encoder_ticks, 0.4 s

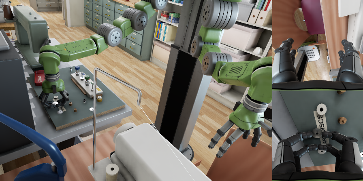R joints -5 51 6 30 147 104 -15, 672 -144 24, 0 0 -100, -97 22 0, 21, tips 19 -19 131, 18 18 131, -18 8 127, -18 -8 127. L joints 53 -17 92 42 112 157 -137, 333 527 181, 0 0 -100, 96 -28 0, 126, tips 18 74 147, 18 -74 147, -18 -74 147, -18 74 147. Torso joints 676. Base. Camera 904 659 625, -58 -63 -52, -78 61 12
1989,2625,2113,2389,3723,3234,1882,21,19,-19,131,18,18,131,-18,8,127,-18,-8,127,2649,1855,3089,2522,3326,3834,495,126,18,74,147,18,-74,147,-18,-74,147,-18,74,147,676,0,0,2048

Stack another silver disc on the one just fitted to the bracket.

2000,2471,2296,2498,3617,3435,1750,6,19,-13,128,18,9,127,-18,9,128,-18,-9,128,2649,1854,3090,2522,3326,3834,494,126,18,74,147,18,-74,147,-18,-74,147,-18,74,147,676,0,0,2048
